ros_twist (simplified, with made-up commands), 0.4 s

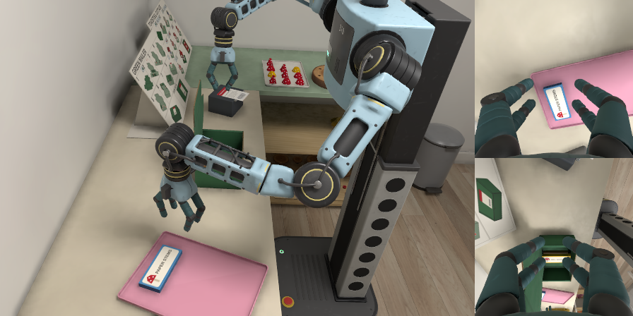R 419 -257 963, 1 18 -98, -100 3 0, 25, tips 19 -21 131, 19 21 131, -19 21 131, -19 -21 131. L 506 288 871, -1 -1 -100, -81 58 0, 59, tips 19 38 131, 19 -38 131, -19 -38 131, -19 37 131. Base. Camera 403 960 1558, -3 -80 -60, -100 1 5

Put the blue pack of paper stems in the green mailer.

right_twist: {linear: {x: 0.000, y: 0.000, z: 0.000}, angular: {x: 0.00, y: 0.00, z: 0.00}}
right_gripper: {position: 0.025}
right_thumb: {thumb_x: 0.000, thumb_y: 0.000, thumb_z: 0.000}
right_index: {index_x: 0.000, index_y: 0.000, index_z: 0.000}
right_middle: {middle_x: 0.000, middle_y: 0.000, middle_z: 0.000}
right_ring: {ring_x: 0.000, ring_y: 0.000, ring_z: 0.000}
left_twist: {linear: {x: 0.061, y: 0.104, z: -0.003}, angular: {x: 0.00, y: 0.01, z: 0.55}}
left_gripper: {position: 0.060}
left_thumb: {thumb_x: 0.000, thumb_y: 0.000, thumb_z: 0.000}
left_index: {index_x: 0.000, index_y: 0.000, index_z: 0.000}
left_middle: {middle_x: 0.000, middle_y: 0.000, middle_z: 0.000}
left_ring: {ring_x: 0.000, ring_y: 0.000, ring_z: 0.000}
cmd_vel: {linear: {x: 0.000, y: 0.000}, angular: {z: 0.000}}
